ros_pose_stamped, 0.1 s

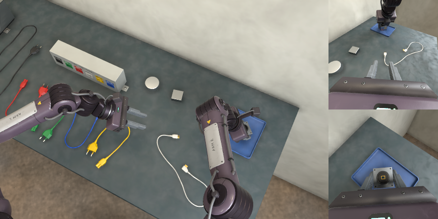R 707 -243 24, 32 -39 -86, -77 -64 0, 50. L 562 86 109, 29 -74 -61, -93 -36 0, 32. Camera 187 -193 1160, 38 20 -90, 41 -91 -3
right_pose: {position: {x: 0.7073, y: -0.2428, z: 0.0242}, orientation: {x: 0.874, y: -0.411, z: 0.235, w: 0.113}}
right_gripper: {position: 0.0497}
left_pose: {position: {x: 0.5625, y: 0.0861, z: 0.1085}, orientation: {x: 0.740, y: -0.505, z: 0.366, w: 0.252}}
left_gripper: {position: 0.0317}

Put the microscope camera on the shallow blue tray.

right_pose: {position: {x: 0.7069, y: -0.2426, z: 0.0244}, orientation: {x: 0.874, y: -0.411, z: 0.235, w: 0.113}}
right_gripper: {position: 0.0717}
left_pose: {position: {x: 0.5623, y: 0.0858, z: 0.1085}, orientation: {x: 0.740, y: -0.505, z: 0.366, w: 0.252}}
